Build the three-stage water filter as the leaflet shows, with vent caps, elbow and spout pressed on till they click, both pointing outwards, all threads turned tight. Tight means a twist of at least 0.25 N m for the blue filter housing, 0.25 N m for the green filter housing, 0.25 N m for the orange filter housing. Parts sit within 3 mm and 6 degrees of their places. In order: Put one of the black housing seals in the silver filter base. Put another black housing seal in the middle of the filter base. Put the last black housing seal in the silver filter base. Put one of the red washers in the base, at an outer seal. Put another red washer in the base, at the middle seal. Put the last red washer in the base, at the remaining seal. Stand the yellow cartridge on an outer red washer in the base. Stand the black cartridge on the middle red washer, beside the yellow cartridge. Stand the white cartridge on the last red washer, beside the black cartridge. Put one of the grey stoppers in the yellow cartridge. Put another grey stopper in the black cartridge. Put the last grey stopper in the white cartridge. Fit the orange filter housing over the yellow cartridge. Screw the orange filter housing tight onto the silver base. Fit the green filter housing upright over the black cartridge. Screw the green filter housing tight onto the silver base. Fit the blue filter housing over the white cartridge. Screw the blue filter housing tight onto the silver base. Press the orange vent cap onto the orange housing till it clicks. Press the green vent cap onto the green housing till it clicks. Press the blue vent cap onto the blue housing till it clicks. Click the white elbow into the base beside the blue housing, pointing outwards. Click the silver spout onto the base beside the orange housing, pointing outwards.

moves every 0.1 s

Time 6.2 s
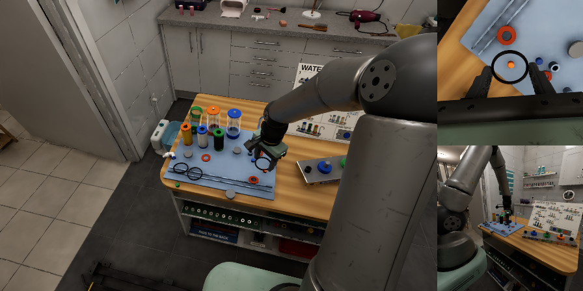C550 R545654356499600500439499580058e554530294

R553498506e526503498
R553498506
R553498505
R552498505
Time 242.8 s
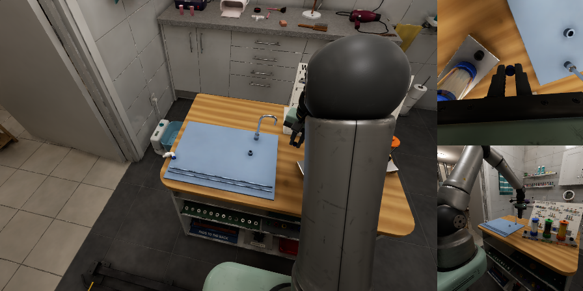C550 R571638366500600500416500554014e539531297

R545476492
R544477492
R543477492
R543478492
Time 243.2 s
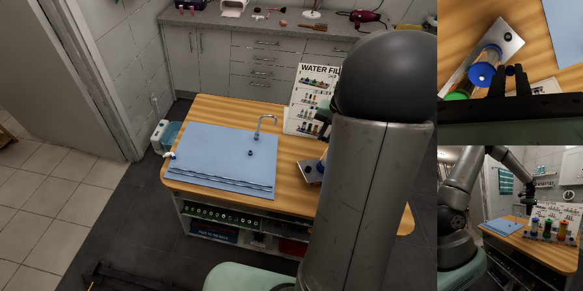C550 R591628362500600500416500554014e546529294

R540488492
R535499493
R520503497
R506501499
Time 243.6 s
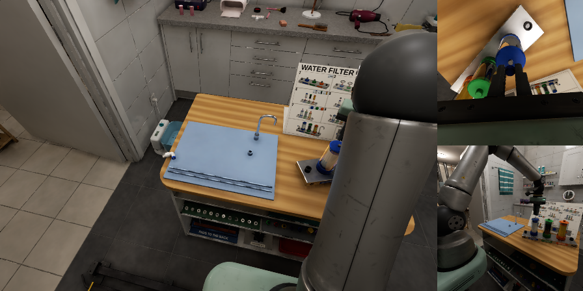C550 R603627360500600500416500554014e552530295

hold
hold
R500510500
R500519501
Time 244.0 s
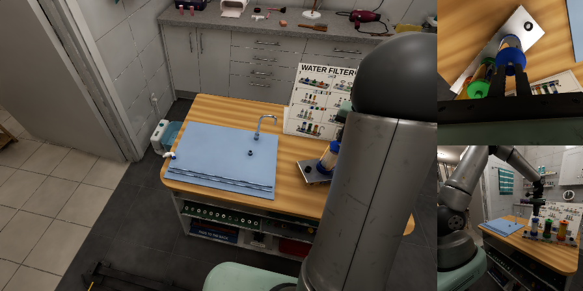C550 R603630360500600500416500554014e552531296

R500517501
R500511500
R499508499
R500507500
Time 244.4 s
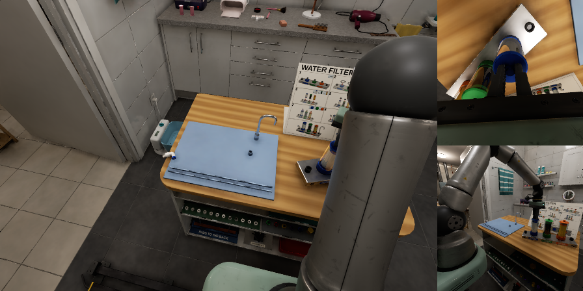C550 R603634360500600500416500554014e553532298

R500508500
R500510500
hold
R500510500
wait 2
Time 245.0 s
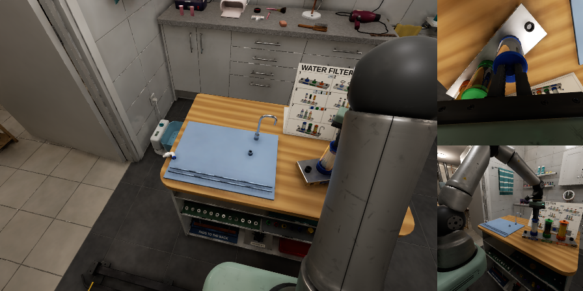C550 R603634360500600501416500554014e553532298

R500505500
R500500500
R500499500
hold
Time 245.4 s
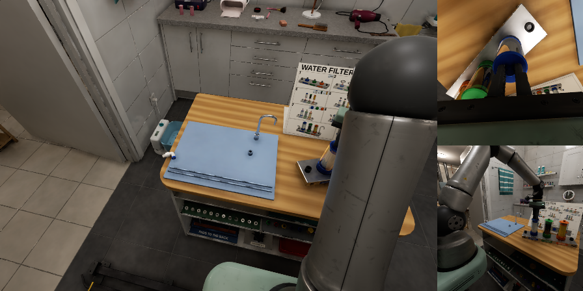C550 R603634360500600500416500554014e553532298

hold
R500498500500500500513
hold
hold
hold
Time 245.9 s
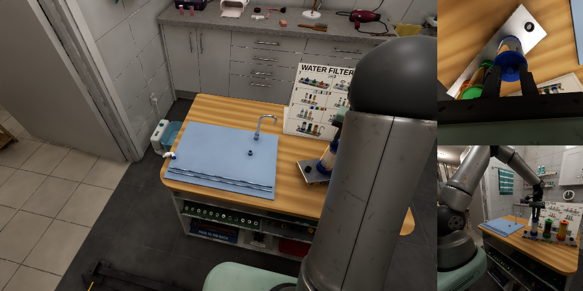C550 R603633360500600500416500554027e553532298

R496493500500496500500
R489478501500488500500
R476477503500482499500
R460494505500479499500
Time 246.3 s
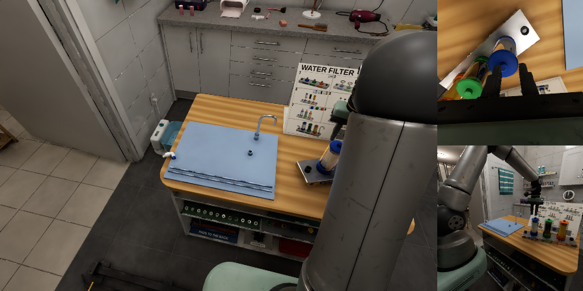C550 R597627361501600500408501540027e551529293

R449508507500477499500e482495493
R447511507500477499500
R447511507500478499500
R447511507500478499500
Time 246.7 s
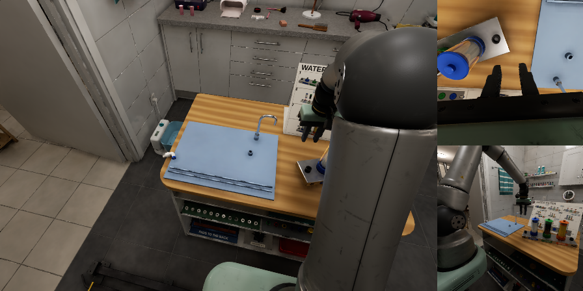C550 R574631364502600501400502506027e543527290

R446511507499477499500
R447511507499477499500
R448512507500478500500
R447511506500478500500
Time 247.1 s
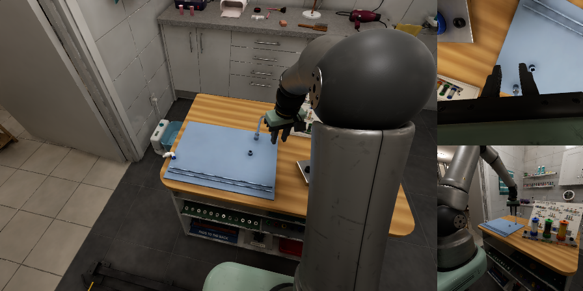C550 R550636367503600501404504471027e537528291

R447511506499478499500
R447511507499478499500
R447511507500477499500e480509509
R447512507500477499500e478510509
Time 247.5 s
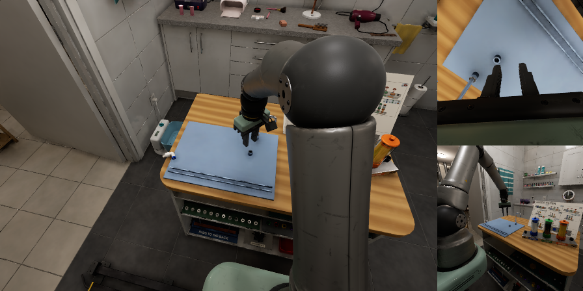C550 R526641370505600501421505440027e529531294

R447511507499478499500
R448511507499478499500
R447511506499478499500
R447511506499478499500
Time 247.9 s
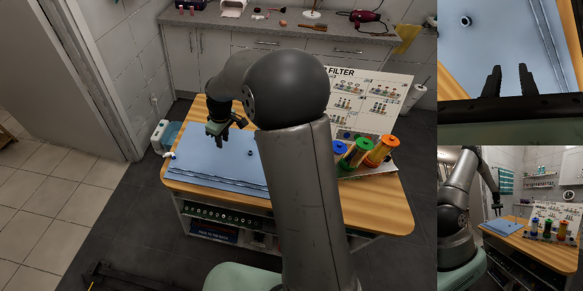C550 R502646373506600502446505416027e520537300

R447512507499478499500
R447512507499477499500
R447511506499477499500
R448511507499478499500
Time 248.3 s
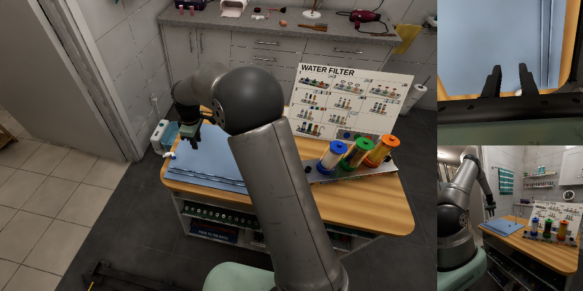C550 R479651376508600502479504402027e511546306

R447511507499478499500
R447511507499478499500
R452516506498478499500
R460524505498477499500
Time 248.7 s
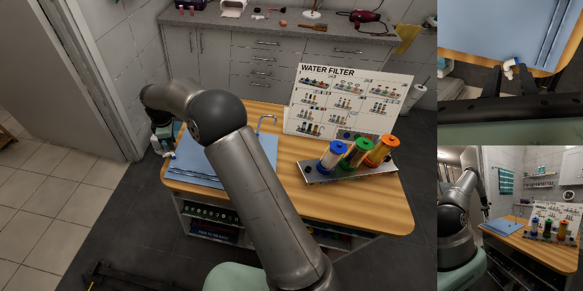C550 R456657379509600502513501401027e500560312

R474522503499483499500
R489510501500492500500
hold
hold
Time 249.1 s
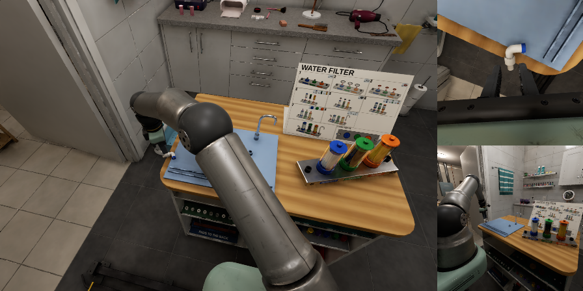C550 R449662379510600503529500404027e496567314

hold
R502513501499501499509
R503525501
R502526501
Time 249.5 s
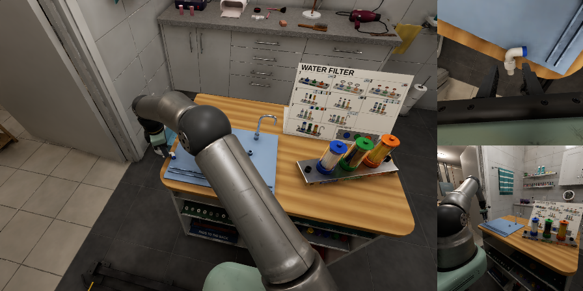C550 R449668380511599502529498404036e495571316

R502518500
R501510500e496505501
Re496502499
R499500500500500500500
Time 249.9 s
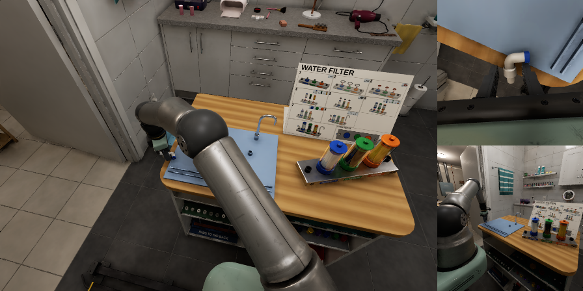C550 R450673380511599502529498404036e494573316

hold
R500500500500500500464
hold
hold
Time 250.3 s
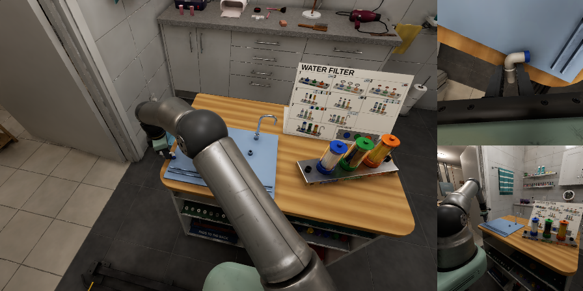C550 R450673380511599501528498404019e494573316

hold
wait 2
R505479499498503497500
R513461498496506493500
R530467494494508490500
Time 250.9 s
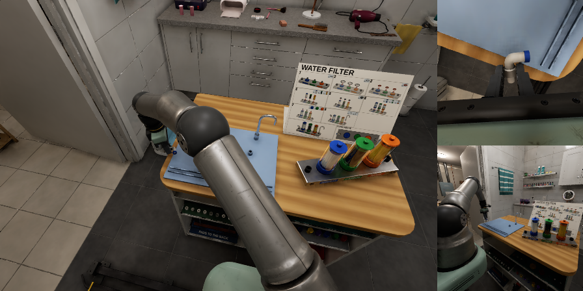C550 R454662379517598497522493403019e495570315

R547486491493509487500
R557494491493510486500
R558496490493509486500
R559497490494509485500
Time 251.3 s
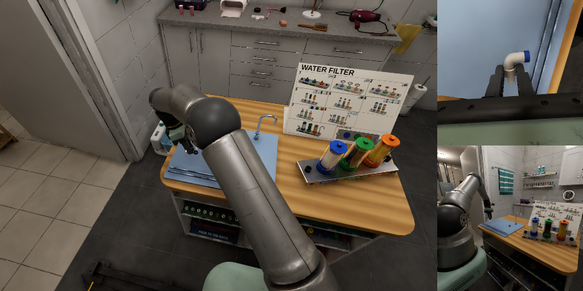C550 R479660375535592483506480402019e500565315

R559496490494509485500
R558495490495509485500
R559496490495509484500
R558496489495508483500e503500502
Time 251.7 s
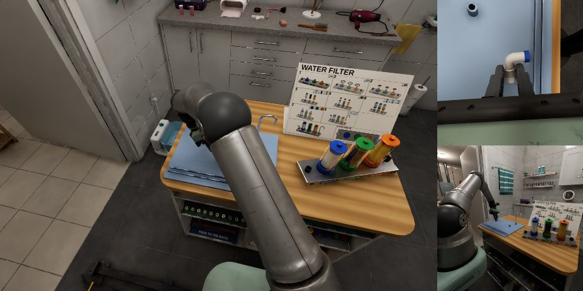C550 R505658370552580471487474404019e504563316

R558495490496508483500
R557495491497508484500
R558495491497507484500
R557495490497506483500
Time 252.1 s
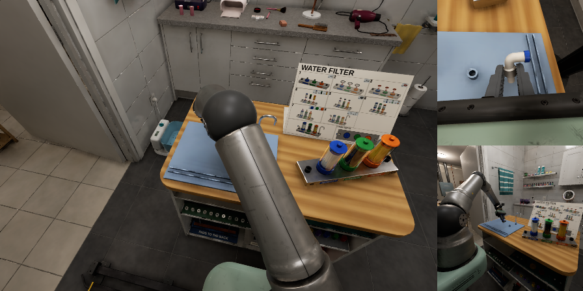C550 R530655366566564460469475408019e507564318

R556495491497506483500
R556495491498506483500
R556494491498505482500
R556494491498504482500e502513508
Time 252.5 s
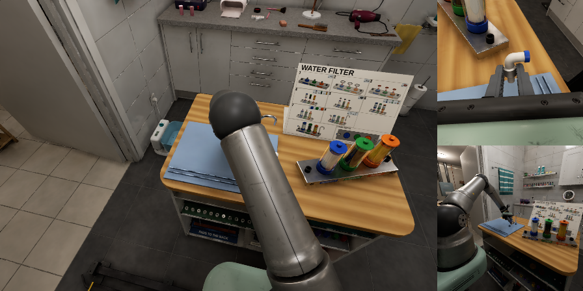C550 R556653362577543452455482412019e510567322

R555494492499504483500
R555494492499503483500
R554496492499503482500
R546504493499502481500
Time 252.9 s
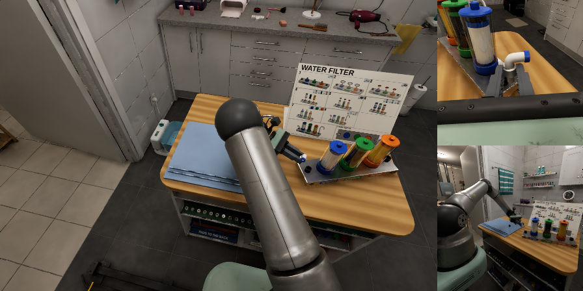C550 R580651358582520447447494415019e512574327

R536511495499501483500
R520509497499500490500
hold
R499500500
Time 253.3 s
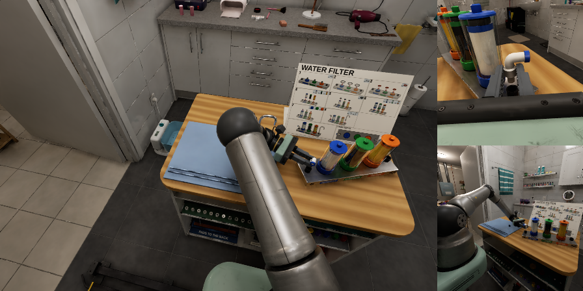C550 R587654357584509447446500416019e513584331

R499501501500500500500
hold
R500501500
R500508500
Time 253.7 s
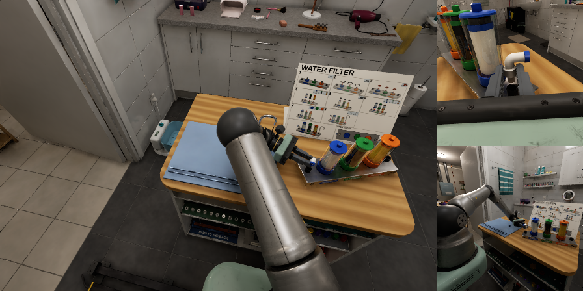C550 R587655357584509446446500416019e513584331

R499515499
R499516499
R500513500501500501500
R500508500
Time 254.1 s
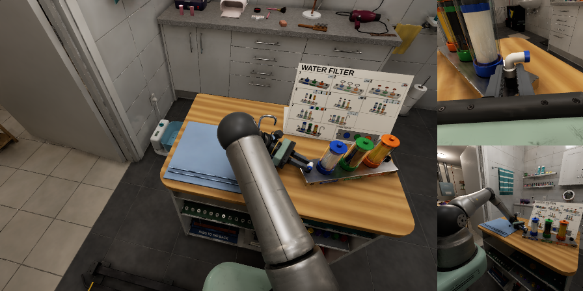C550 R587661357584509446446500416019e514589332

hold
hold
R500502500500500501513
hold
hold
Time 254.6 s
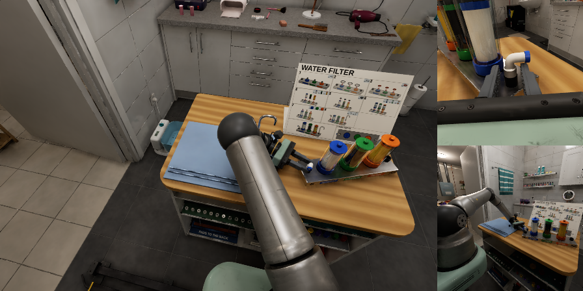C550 R587661357584510446446500416032e514589332

hold
R495498503505500500500
R486494510514500501500
R484493511523500503500
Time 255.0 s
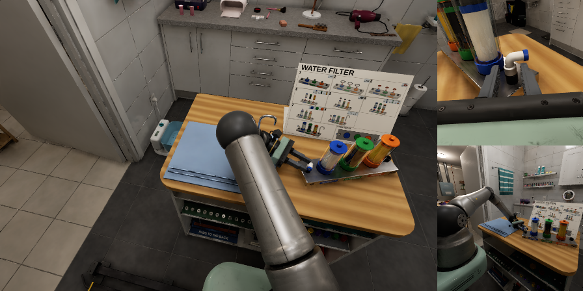C550 R584660359584516448446508416032e513586331

R490494507530501505500
R496495504533503506500
R497496502534505507500e498460480
R499496501534506508500
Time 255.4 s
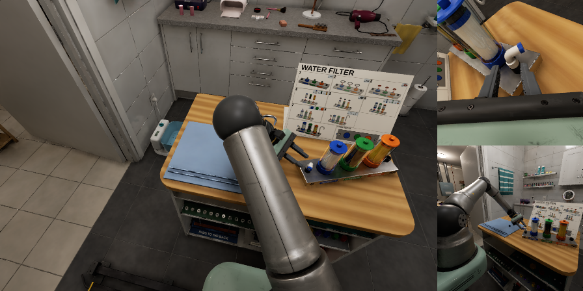C550 R581658361579546460441542431032e511569323

R501496500534507508500
R502496498533509509500
R503496497532510511500
R504495496531511512500
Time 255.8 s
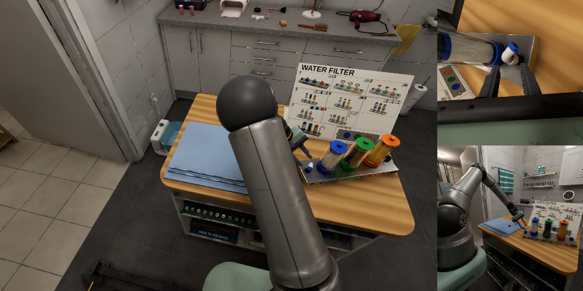C550 R582656360567572481426559467032e514552313

R504495496530512513500
R503495496529513514500
R504494497528514515500
R504494497527515517500
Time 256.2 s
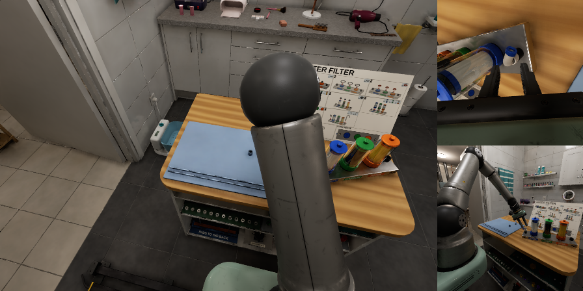C550 R584654359548587506413548509032e523537301

R504494496526515519500
R503493497523513518500
R502494498518511515500
R502495498514510514500
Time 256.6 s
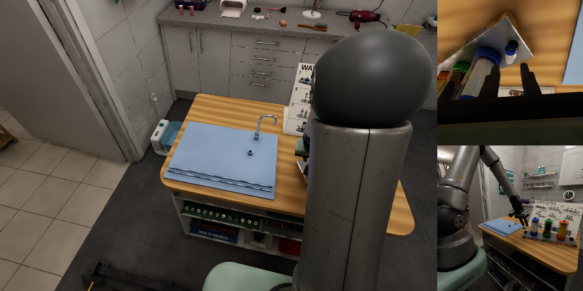C550 R585651357528591530410515540032e540527291

R502495498512508512500
R501496499507504507500
R499499500
R499501500500500500500
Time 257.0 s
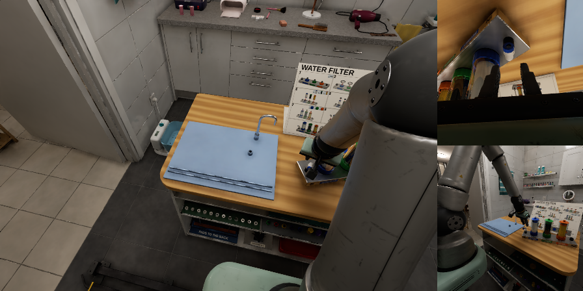C550 R586650357521590538412500548032e550525285

hold
hold
R500512500500501501500
R500522500500502501500
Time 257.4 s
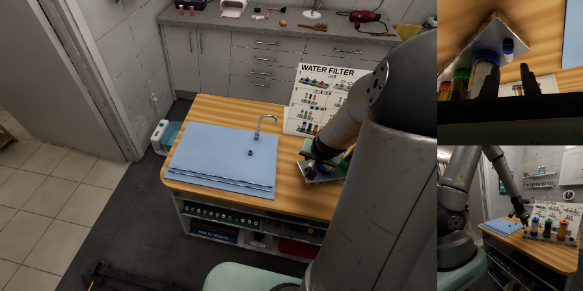C550 R585652357521590538412499548032e551526287

R501521500
R500514499
R500507499
R500503500
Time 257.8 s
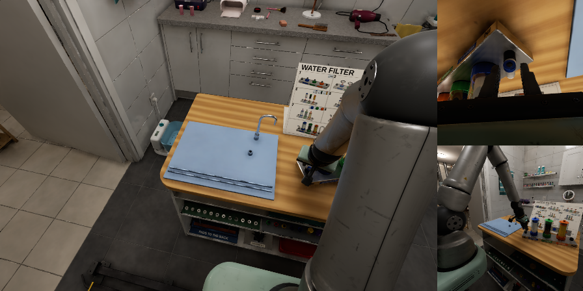C550 R586659357521590538413499549032e552528292

hold
hold
R500500500500500500468
hold
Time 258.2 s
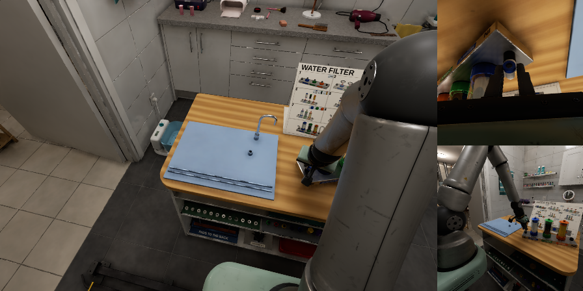C550 R586659357521590538413499549014e552529292

hold
hold
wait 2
R500499500500510500500
R500498501500520500500
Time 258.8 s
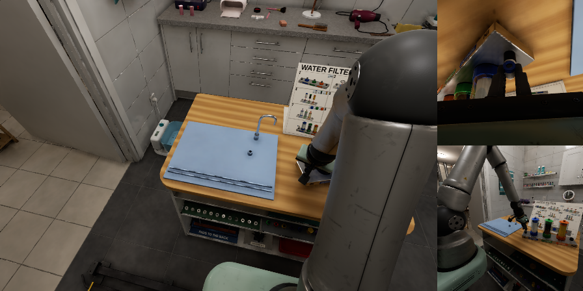C550 R585658357524590536419499558013e549529293

R499498501499523499500
R500499500499528499500
R500499501500533499500
R499500501500535499500
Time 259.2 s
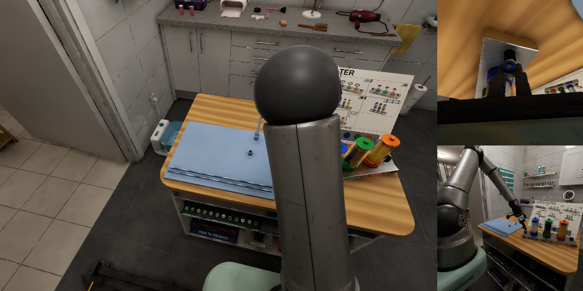C550 R585658357537590520453500588013e525536300

R500500501500534499500
R500502501500525499500
R500504501500515499500
R500506500500507499500
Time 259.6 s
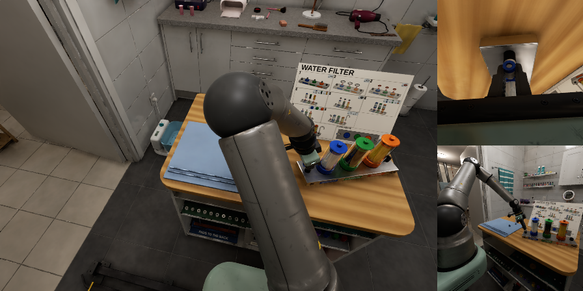C550 R585659357543590507484500599013e509548306

R500508500
R500511500
R500513500
R500514501
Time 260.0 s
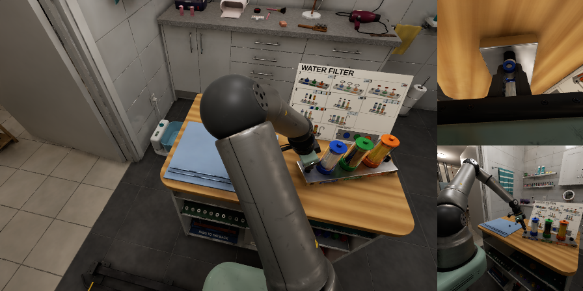C550 R585659358544589507485499599013e508549308

hold
hold
R500506501
R500500501
